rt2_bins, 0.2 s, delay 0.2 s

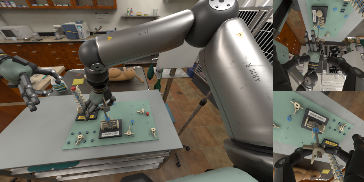R 462 106 247, 12 15 -98, -42 90 9, 26, tips 0 -23 129, 23 89 139, 0 21 130, -23 90 139. L 483 260 394, -8 -70 -71, 99 -11 0, 39, tips 0 29 128, 23 -102 129, 0 -27 130, -23 -103 129. Base. Camera 138 -12 636, 73 -14 -67, -18 -98 0

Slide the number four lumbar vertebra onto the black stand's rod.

0 129 128 104 139 105 124 232 128 128 128 128 128 128 128 128 127 128 128 128 128 128 128 128 128 128 177 128 128 128 128 128 128 128 128 128 128 128 128 128 128 128
